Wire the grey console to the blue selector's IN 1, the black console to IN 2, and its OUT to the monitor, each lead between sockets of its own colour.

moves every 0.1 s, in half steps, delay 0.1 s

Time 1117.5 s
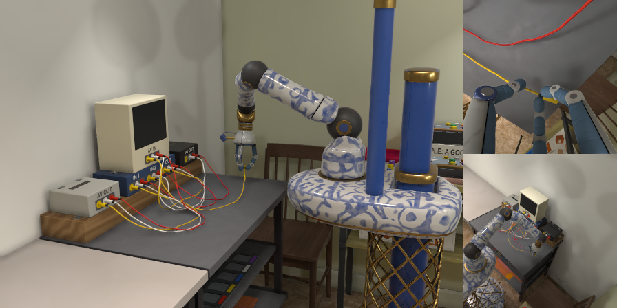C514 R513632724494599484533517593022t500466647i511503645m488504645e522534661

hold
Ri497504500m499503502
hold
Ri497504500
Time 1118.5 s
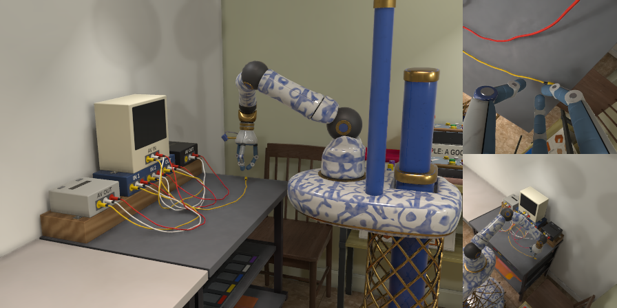C514 R514633725494599484533517593022t500466647i510505646m490506646e522535662

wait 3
R500508500500488500500
R500518500500478500500
R501522502500472500500
R503522501500468500500
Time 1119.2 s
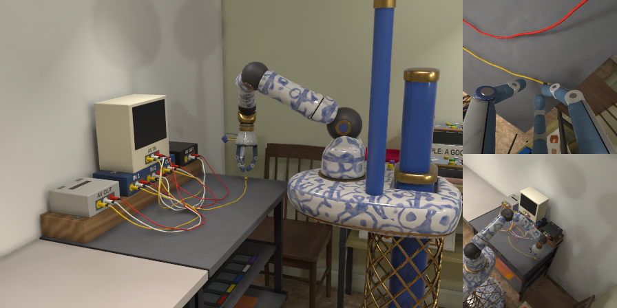C514 R514635725496598483522517596022t500466647i510505646m490506646e522536664

R503522501500466500500
R502524499500470500500
R500526500500482500500
R500528500500492500500
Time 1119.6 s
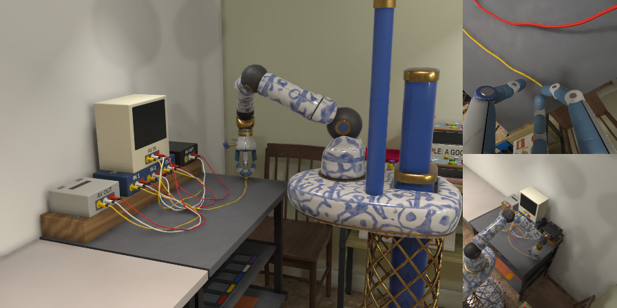C514 R514641725500598483500517598022t500466647i510505646m490506646e521539666

R500524500e492518503
R500518500
R500510500
R501504502
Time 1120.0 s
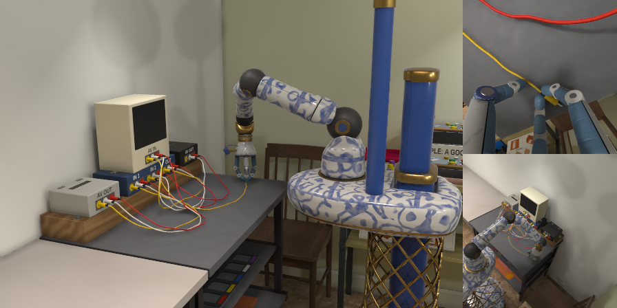C514 R514645725501598482498518598021t500466647i510505646m490505646e520542666

Ri500502501m499502501
Ri500503502m499503502
Ri500505502m498504502
Ri500506502m498506503
Ri500507502m497506503
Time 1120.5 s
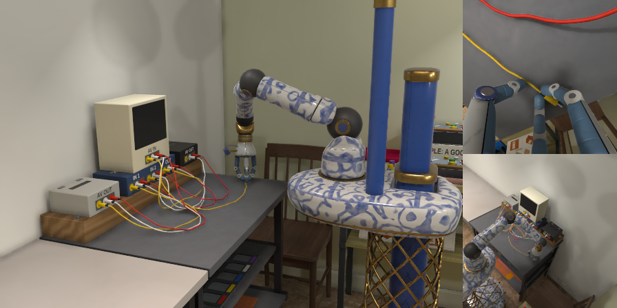C514 R514645725500598483498517598021t500466647i510505647m490505647e520542666

Ri500507502m497507503
R500502500
hold
R501504502
hold
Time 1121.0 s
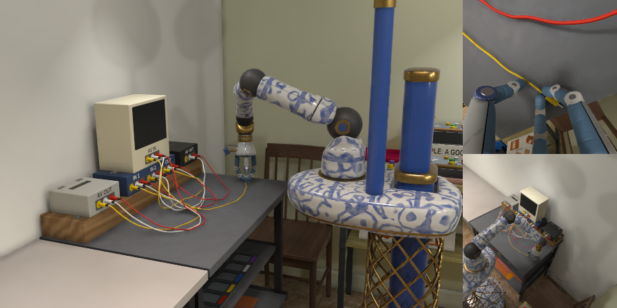C514 R514645724500598483498517598022t500466647i509508647m490507647e520541666

hold
Ri501498499m500499499
Ri489491492m512492492
hold
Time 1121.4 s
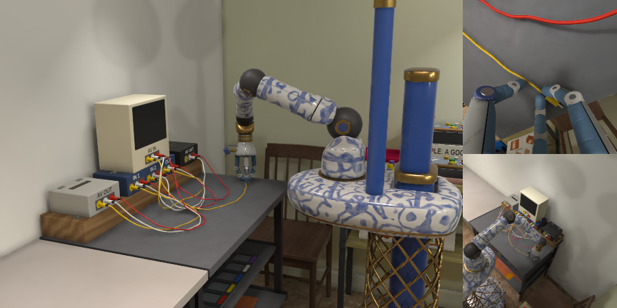C514 R514645725500598483498517598022t500466647i509507647m490506647e520542666

Ri490494494m510494494
Ri492499497m508499497
Ri493501497m507500497
Ri493501498
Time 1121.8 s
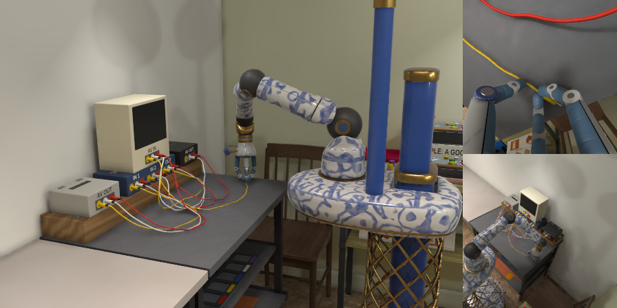C514 R514645725500598482498518598017t500466647i508501645m492501645e520542666

Rm507500497
Ri493501498
Rm507499497
hold
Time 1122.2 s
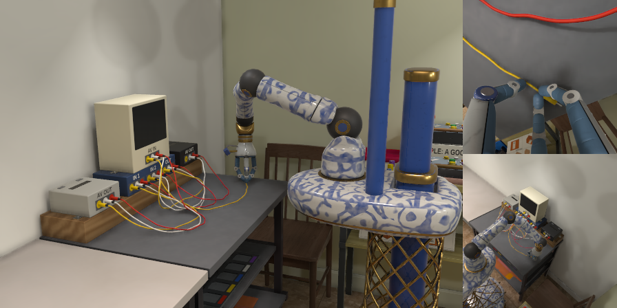C514 R514645725500598482498518598017t500466647i508502645m492502645e520542666

hold
Ri487495492m513495492
Rm514495492
hold
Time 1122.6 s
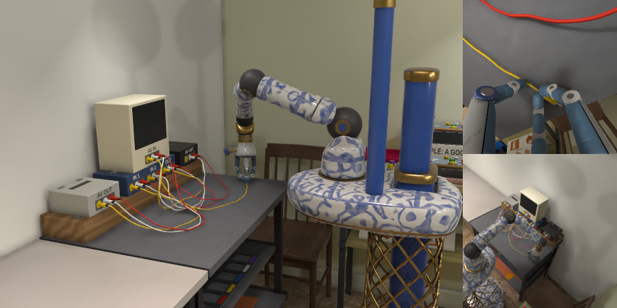C514 R514645725500598483498517598016t500466647i507501645m493501645e520542666

Ri488498493m512498493
Ri488499494m511499494
hold
hold
hold
